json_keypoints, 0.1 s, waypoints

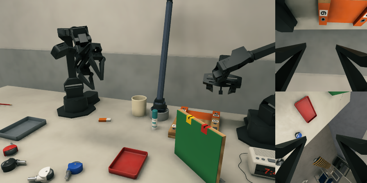R 384 -130 286, 41 51 -76, 31 70 64, 66. L -21 282 171, -73 5 -69, -9 -100 1, 66. Camera 945 216 469, -89 -32 -32, -33 94 -1
{"right": {"points": [335.2, -191.7, 376.7, 370.8, -160.2, 258.5, 397.7, -100.4, 313.5]}, "left": {"points": [66.5, 275.8, 253.6, -24.3, 239.3, 171.9, -16.9, 324.9, 170.6]}}

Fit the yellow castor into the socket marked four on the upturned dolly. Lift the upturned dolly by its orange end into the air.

{"done": true}
